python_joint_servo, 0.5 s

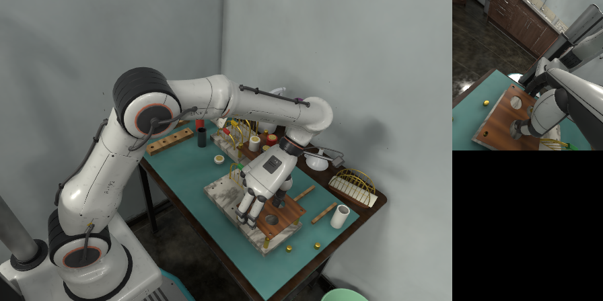R joints 17 26 89 -55 128 121, 476 -184 108, -1 0 -100, -100 4 1, 78, tips 22 18 177, 34 117 178, 9 117 178, -14 60 80, -31 59 72. Torso joints 362. Base. Camera 44 -465 808, 51 52 -69, 75 -66 5
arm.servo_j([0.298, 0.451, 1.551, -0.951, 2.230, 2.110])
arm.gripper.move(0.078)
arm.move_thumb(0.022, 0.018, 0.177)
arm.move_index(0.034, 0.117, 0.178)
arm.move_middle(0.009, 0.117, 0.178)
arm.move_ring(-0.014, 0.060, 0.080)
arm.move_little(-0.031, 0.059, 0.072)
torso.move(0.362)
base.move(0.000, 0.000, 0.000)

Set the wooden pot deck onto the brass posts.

arm.servo_j([0.299, 0.449, 1.567, -0.934, 2.211, 2.119])
arm.gripper.move(0.064)
arm.move_thumb(0.023, 0.041, 0.174)
arm.move_index(0.033, 0.106, 0.177)
arm.move_middle(0.009, 0.105, 0.176)
arm.move_ring(-0.014, 0.061, 0.079)
